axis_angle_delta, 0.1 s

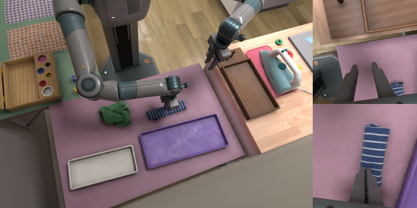R 588 71 29, 0 0 -100, 100 -2 0, 4. L 488 334 174, 0 0 -100, 100 -2 0, 34. Base. Camera 896 -166 1019, -32 18 -93, 35 94 6

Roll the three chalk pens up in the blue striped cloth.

right position: 2.8 -0.1 -0.5; rotation: 0.09 0.97 -0.21 0.2; gripper: 0.1
left position: 0.1 0.0 -0.1
base: 0.0 0.0 0.0
